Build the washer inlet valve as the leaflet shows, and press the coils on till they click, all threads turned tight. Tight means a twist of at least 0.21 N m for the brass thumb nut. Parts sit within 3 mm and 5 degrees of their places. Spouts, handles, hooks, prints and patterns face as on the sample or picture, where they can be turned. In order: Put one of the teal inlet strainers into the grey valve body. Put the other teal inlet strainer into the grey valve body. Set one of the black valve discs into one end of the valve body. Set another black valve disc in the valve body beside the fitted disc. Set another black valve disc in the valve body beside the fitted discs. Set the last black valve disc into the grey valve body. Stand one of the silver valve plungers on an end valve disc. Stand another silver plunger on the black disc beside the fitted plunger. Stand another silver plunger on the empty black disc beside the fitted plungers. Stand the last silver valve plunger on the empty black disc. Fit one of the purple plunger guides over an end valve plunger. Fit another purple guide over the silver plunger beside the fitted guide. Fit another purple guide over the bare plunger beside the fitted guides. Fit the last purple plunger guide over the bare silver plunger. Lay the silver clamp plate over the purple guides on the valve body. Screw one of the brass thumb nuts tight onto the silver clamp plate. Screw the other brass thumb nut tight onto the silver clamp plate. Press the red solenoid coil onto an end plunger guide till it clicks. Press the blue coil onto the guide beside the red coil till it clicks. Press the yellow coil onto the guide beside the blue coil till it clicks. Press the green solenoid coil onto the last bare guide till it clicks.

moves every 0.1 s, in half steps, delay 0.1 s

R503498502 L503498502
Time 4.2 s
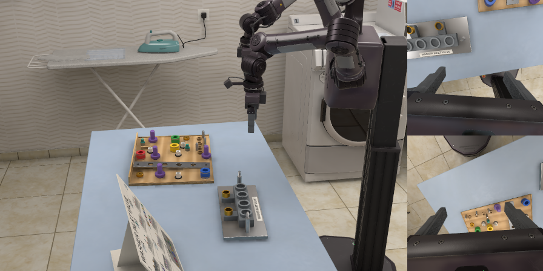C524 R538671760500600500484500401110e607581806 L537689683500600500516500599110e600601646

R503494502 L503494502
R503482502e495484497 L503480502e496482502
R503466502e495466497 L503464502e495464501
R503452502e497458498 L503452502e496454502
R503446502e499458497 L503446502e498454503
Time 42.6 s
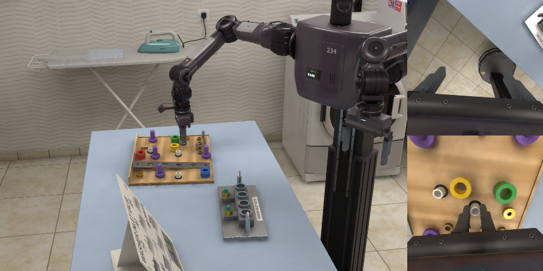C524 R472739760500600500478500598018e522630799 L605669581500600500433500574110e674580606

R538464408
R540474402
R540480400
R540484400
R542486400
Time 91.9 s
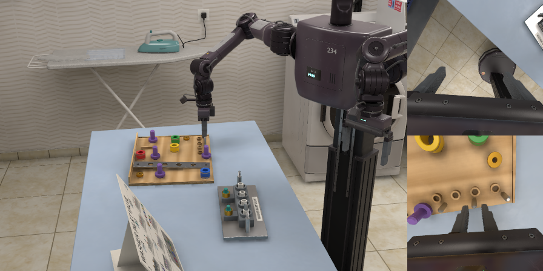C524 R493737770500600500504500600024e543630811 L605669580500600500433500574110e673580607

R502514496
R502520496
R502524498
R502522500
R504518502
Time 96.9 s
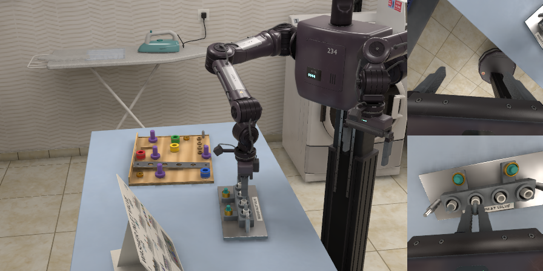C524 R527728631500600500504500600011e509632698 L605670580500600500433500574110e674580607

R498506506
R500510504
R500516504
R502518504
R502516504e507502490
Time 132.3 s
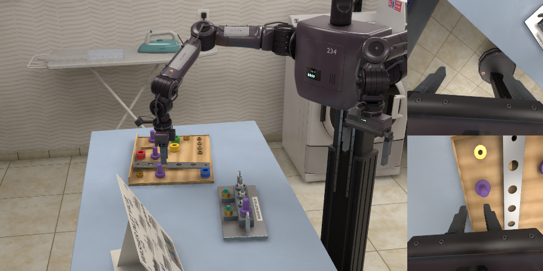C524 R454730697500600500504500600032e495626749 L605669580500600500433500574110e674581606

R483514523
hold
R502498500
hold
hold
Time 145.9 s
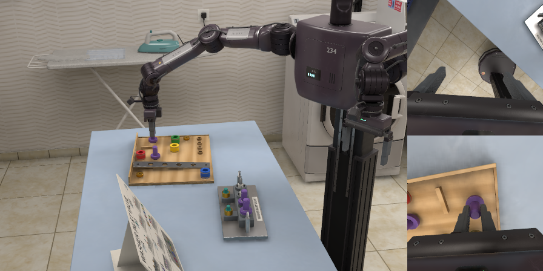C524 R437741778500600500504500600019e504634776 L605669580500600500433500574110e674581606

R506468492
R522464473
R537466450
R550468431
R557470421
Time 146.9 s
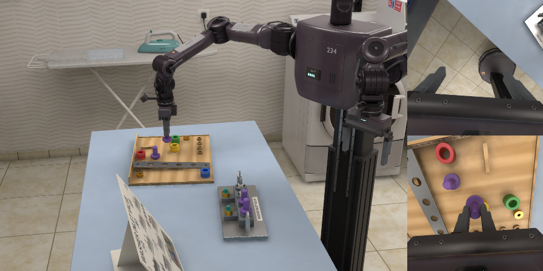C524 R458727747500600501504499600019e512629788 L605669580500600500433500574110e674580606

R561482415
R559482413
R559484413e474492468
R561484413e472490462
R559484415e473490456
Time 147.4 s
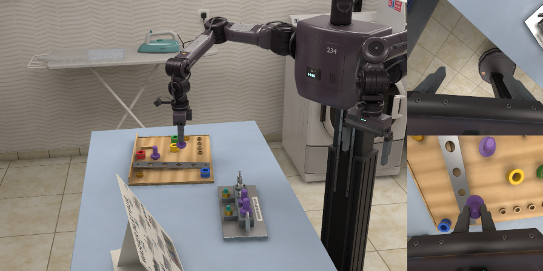C524 R474722723500600500504500600019e507627782 L605669580500600500433500574110e674580606

R559486415e469492446
R559486415e469490442
R561488415
R561486413
R561488413
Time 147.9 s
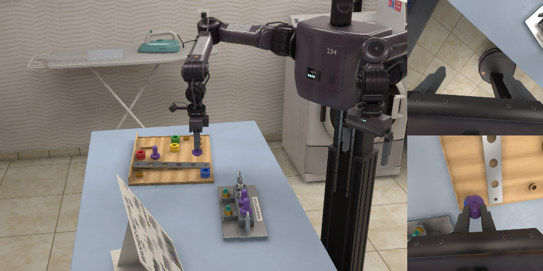C524 R490719699500600500504500600019e499625765 L605669580500600500433500574110e674581607

R559490415
R559490415e484488407
R559490415e490474399
R559490415e498464394
R559492415e504478400
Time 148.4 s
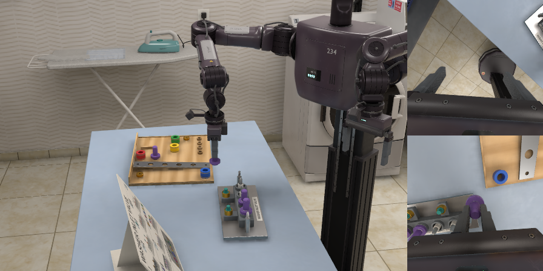C524 R506716675500600501504499600019e495620739 L605669580500600500433500574110e674581606

R559494415e510496404
R559498417e518506401
R557502421e526494403
R550506429e531486412
R535508450
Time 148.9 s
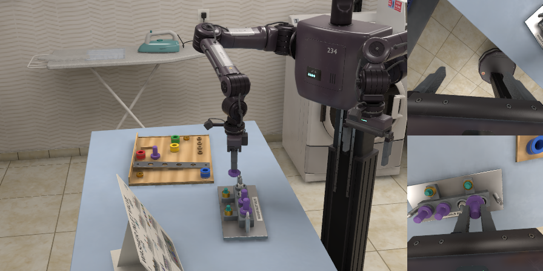C524 R522716651500600501504499600019e501618713 L605670580500600500433500574110e674581606

R522512471
R511508491
R502502500
hold
hold
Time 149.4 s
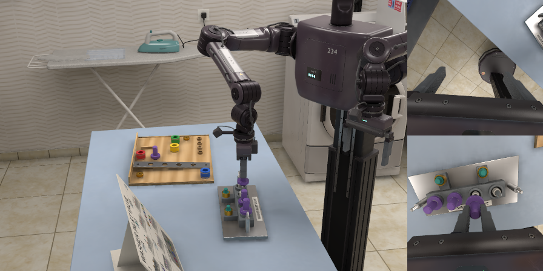C524 R527718645500600500504500600019e503619708 L605669580500600500433500574110e674581606

hold
hold
R500498504
R498498506
hold
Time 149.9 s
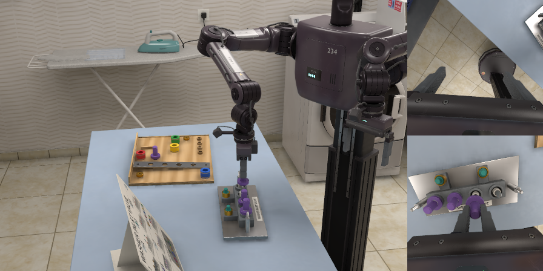C524 R527718645500600500504500600019e503619709 L606670580500600500433500574110e674581606

hold
hold
hold
R500506504
R500514506
R500520504
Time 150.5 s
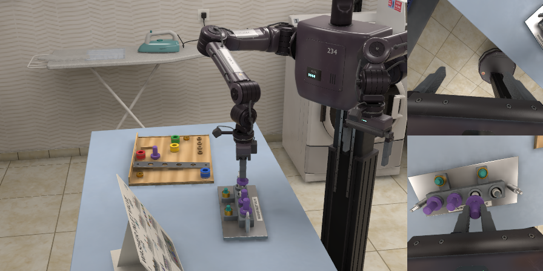C524 R526719645500600500504500600019e503620709 L606670580500600500433500574110e674581606

R500524504
R500524504
R500524502
R502524502
R502524504
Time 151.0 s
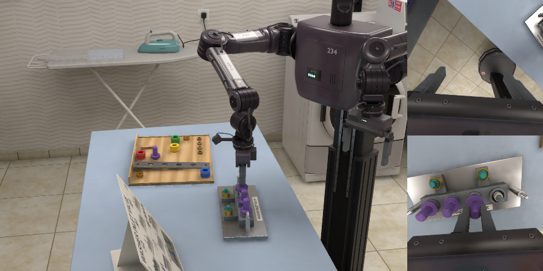C524 R526726645500600501504499600019e503624707 L605670580500600500433500574110e674581606

R500520504
R500514504
R500506502
hold
hold
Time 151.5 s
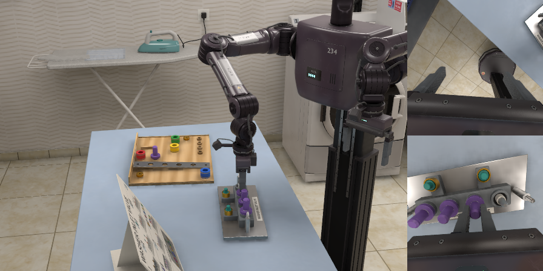C524 R526730646500600500504500600019e503626707 L606669580500600500433500574110e674581606

hold
R500502502500500500510
R500502502500500500508
hold
hold
hold
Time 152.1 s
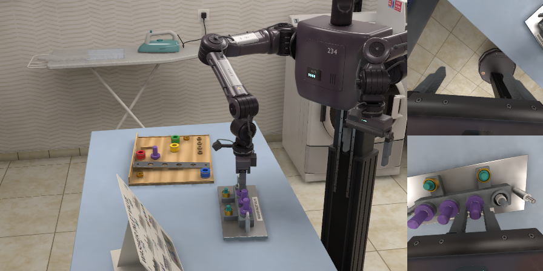C524 R526731645500600501504499600027e503626707 L605670580500600500433500574110e674581606

hold
R502488504
R500472504
R496462508
R487462519e491472521
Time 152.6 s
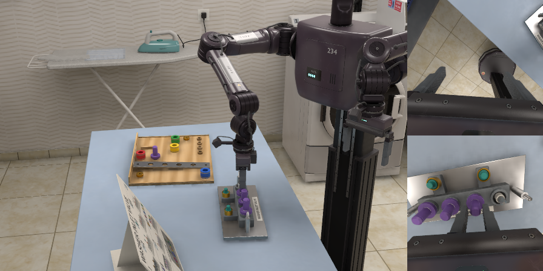C524 R526726646500600500504500600027e503624708 L606670580500600500433500574110e674581606

R470468536500500500505
R450478559
R435488576
R429494584
R429498584e485490583
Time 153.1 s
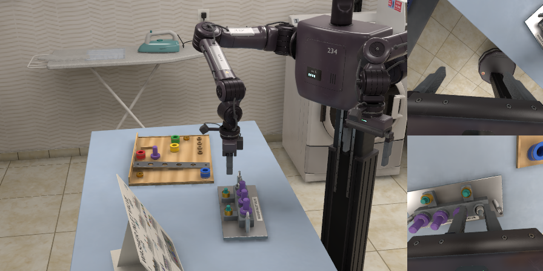C524 R512720662500600500504500600032e497619727 L605670580500600500433500574110e674581606

R431502584e491492580
R429502582e495498582
R429502582e499504580
R429504582e504504572
R429508582e508500569
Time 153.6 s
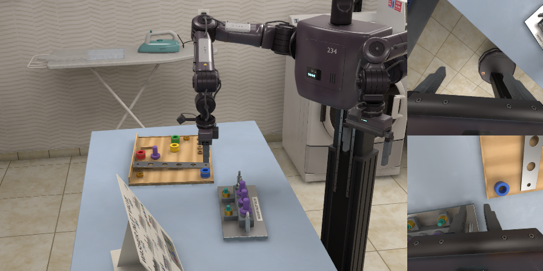C524 R492721684500600500504500600032e496618750 L605669580500600500433500574110e674580606

R429508582e510512565
R431506582e512524565
R431508582e513516553
R429510580e512508539
R429510578e512510537
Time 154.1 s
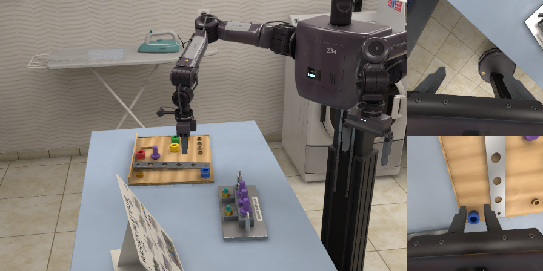C524 R471724707501600500504500600032e500622767 L605669580500600500433500574110e674581606

R431510580e510518531
R431512582e507514520
R431514580e502506506
R433516576e498512500
R438518572e496518494
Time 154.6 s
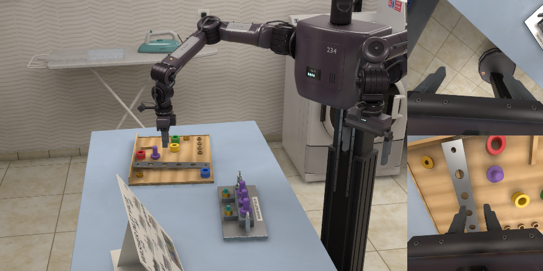C524 R452728729501600500504500600032e502626772 L605669580500600500433500574110e674580606

R450518561
R466514540
R483510523
R495504510
hold
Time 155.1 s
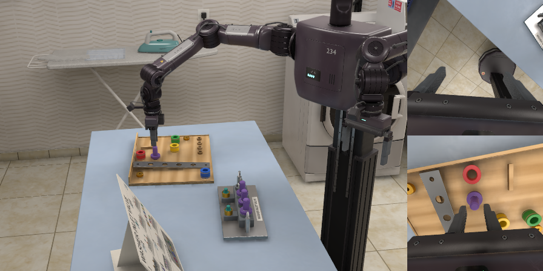C524 R443732739501600500504500600032e501628771 L605669580500600500433500574110e674581607

hold
hold
hold
R504498498
hold
R504498498
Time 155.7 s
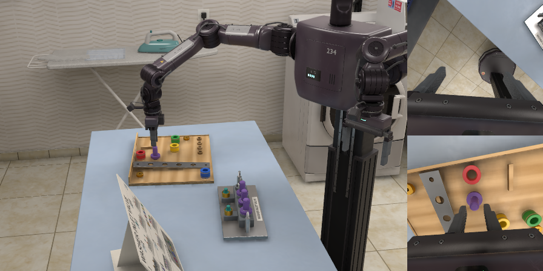C524 R443732739500600500504500600032e501628771 L605669580500600500433500574110e674581607

hold
hold
R504504500
R506512498
R504522498
R504528500
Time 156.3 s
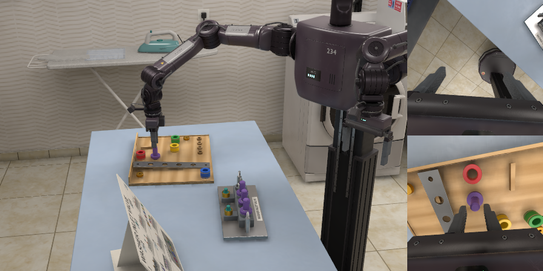C524 R443735738500600500504500600032e501629770 L605669580500600500433500574110e674581607

R502526500
R502522502
R504512500
hold
hold
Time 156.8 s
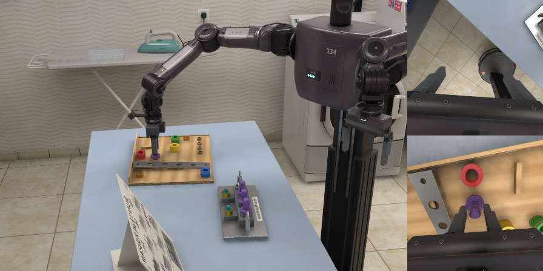C524 R444741738500600500504499600032e500631768 L605669580500600500433500574110e674581607

R502496500498500500478
hold
hold
hold
hold
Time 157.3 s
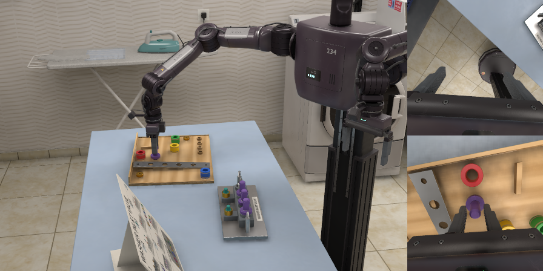C524 R443740738501600500504500600022e500631768 L605669580500600500433500574110e674581607

hold
R504496500
R504482500
R508468494
R527462478
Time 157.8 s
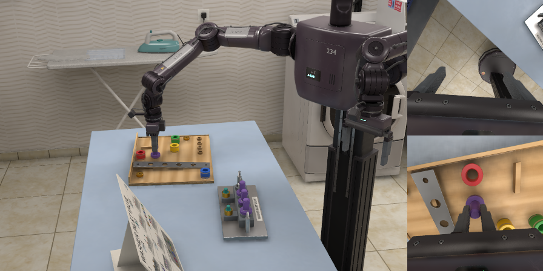C524 R444737738501600500504500600019e501630770 L605669580500600500433500574110e674581607

R547462459
R561466444
R572470434
R576474430e500486496
R576476428
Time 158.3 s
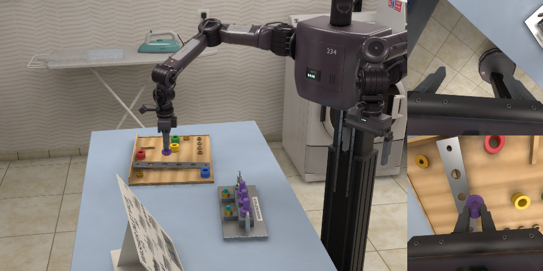C524 R460729722500600500504500600019e503627774 L605669580500600500433500574110e674581606

R576480428500500500500
R576482428
R576482430
R576482430
R576482428
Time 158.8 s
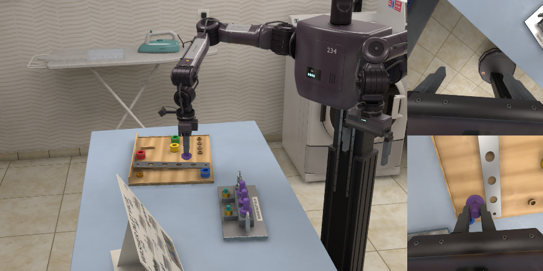C524 R481724702500600500504500600019e500626768 L605669580500600500433500574110e674580606

R576484428e481490443
R576486430e482486437
R576486430
R576488430
R576488430
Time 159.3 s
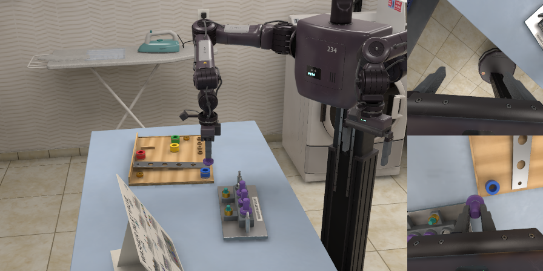C524 R502720682500600500504500600019e496624751 L605670580500600500433500574110e674580606

R576488428
R576488430e501496410
R572492434e510478402
R566494440e513478413
R549498455
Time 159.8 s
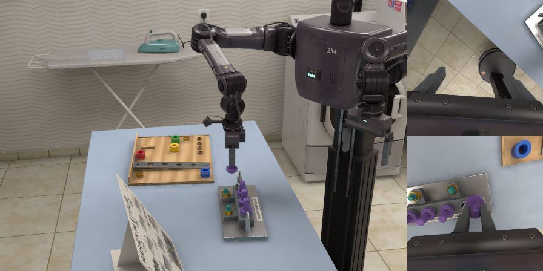C524 R522718663500600500504500600019e497621727 L605669580500600500433500574110e674580606

R532504474
R515502489
hold
R500498504
hold
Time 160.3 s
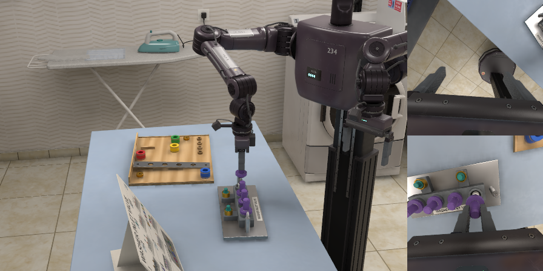C524 R526718659500600500504500600019e498622722 L605669580500600500433500574110e674581606

hold
hold
R500500504
R498500506
hold
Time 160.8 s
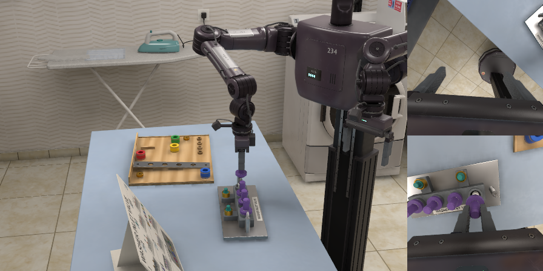C524 R526719659500600500504500600019e498622722 L605670580500600500433500574110e674581606

hold
R500498502
hold
R500502502
R502508502
R502516502
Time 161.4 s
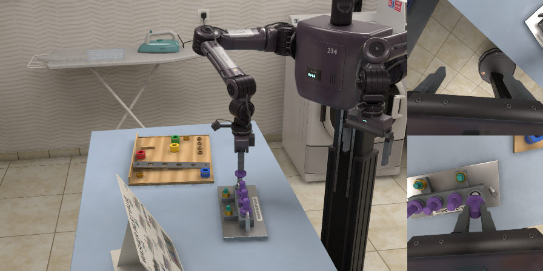C524 R526719659500600500504500600019e498622722 L605670580500600500433500574110e674581606

R500522504
R500524504
R502524502
R502524502
R500526504
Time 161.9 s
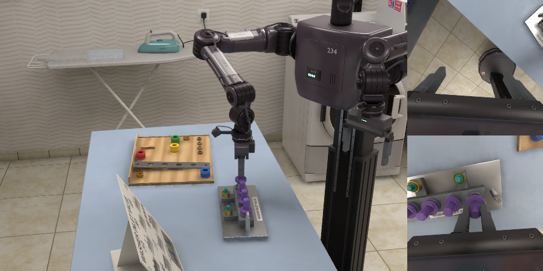C524 R526726659500600500504500600019e498626720 L605670580500600500433500574110e674581606

R500522502
R500518502
R500510504
hold
hold
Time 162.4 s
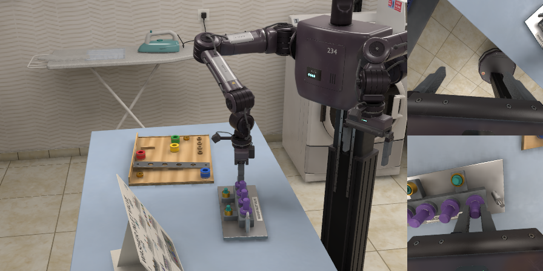C524 R526730659500600500504500600019e498628720 L605670580500600500433500574110e674581606

R500502504500500500510
R500502504500500500508
hold
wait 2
R502498502
R502490502
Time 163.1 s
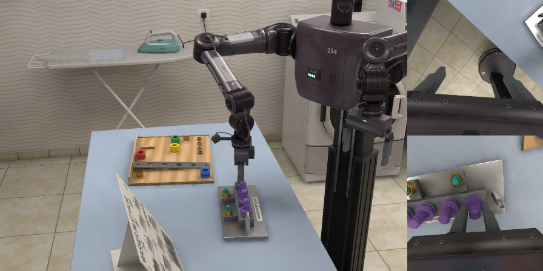C524 R526731659500600500504500600027e498628720 L605670580500600500433500574110e674581606

R502476502
R498464506
R489460511
R474468527500500500529
R453482545e491482550
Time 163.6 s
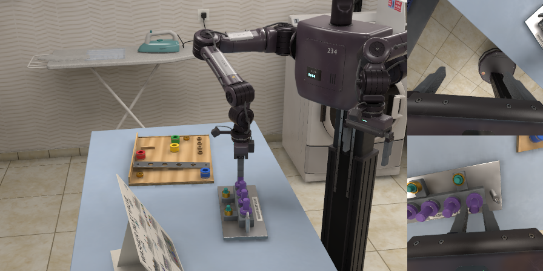C524 R524723661500600500504500600027e497624725 L606670580500600500433500574110e674581606

R438494560500498502500e490486566
R430502568500496502500e491492576
R428510572
R428514570500498502500
R428516568500496502500
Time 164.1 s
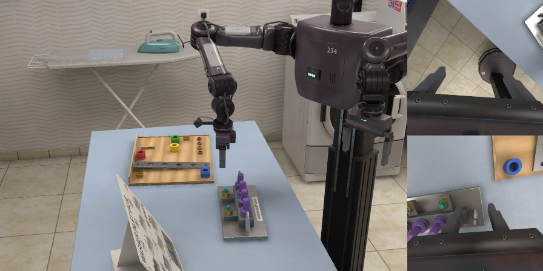C524 R506723678499600500502500600056e495623746 L605669580500600500433500574110e674580606

R428516568502496502500
R430518568502498504500
R430522566500498504500e509500547
R430524566500498502500
R430522566500496502500e511516543
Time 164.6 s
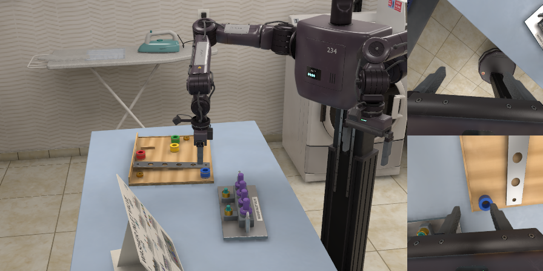C524 R486729696497600500499500600056e498624761 L605669580500600500433500574110e674580606

R432526568e512522541
R432528564500498502500
R434532560500498504500
R441534557
R455532543
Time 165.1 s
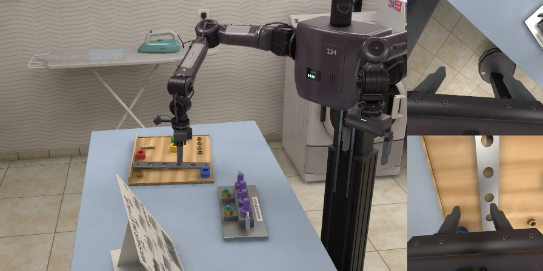C524 R467737713495600500497500600056e500628769 L605669580500600500433500574110e674581607

R472528526
R489518513
R498506506
hold
hold
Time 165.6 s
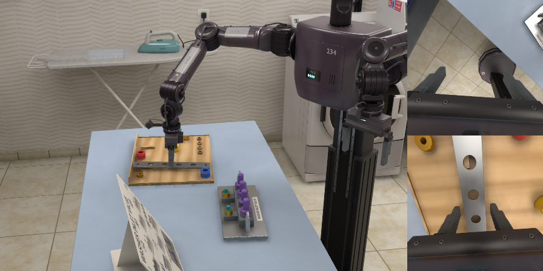C524 R461743719495600500497500600056e500630768 L605669580500600500433500574110e674581607

hold
hold
R502498500500498500500
R504498498
hold
hold
